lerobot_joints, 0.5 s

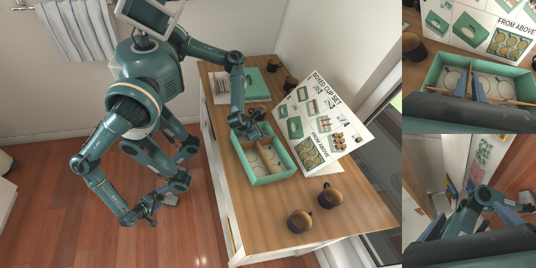R joints -47 22 20 80 -71 72 -46, 105 -315 608, 40 77 -50, -17 -47 -87, 110. L joints 82 -3 -104 79 -139 94 114, 543 -28 874, 66 32 -68, 44 -90 0, 14. Torso joints 363. Base. Camera 377 -660 1616, -13 61 -78, 98 20 0
{"right_j1.pos": -47.2, "right_j2.pos": 22.4, "right_j3.pos": 20.2, "right_j4.pos": 80.1, "right_j5.pos": -71.1, "right_j6.pos": 72.5, "right_j7.pos": -45.5, "right_grip.pos": 100, "left_j1.pos": 82.2, "left_j2.pos": -3.3, "left_j3.pos": -103.5, "left_j4.pos": 79.0, "left_j5.pos": -139.0, "left_j6.pos": 94.3, "left_j7.pos": 114.1, "left_grip.pos": 13, "t1.pos": 362.8, "forward.pos": 0.0, "left.pos": 0.0, "turn_left.pos": 0.0}

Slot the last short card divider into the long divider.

{"right_j1.pos": -46.9, "right_j2.pos": 22.4, "right_j3.pos": 20.1, "right_j4.pos": 79.6, "right_j5.pos": -71.1, "right_j6.pos": 72.5, "right_j7.pos": -45.8, "right_grip.pos": 100, "left_j1.pos": 90.9, "left_j2.pos": 25.7, "left_j3.pos": -105.1, "left_j4.pos": 114.1, "left_j5.pos": -142.7, "left_j6.pos": 83.9, "left_j7.pos": 103.5, "left_grip.pos": 18, "t1.pos": 364.6, "forward.pos": -0.1, "left.pos": -0.1, "turn_left.pos": 0.0}
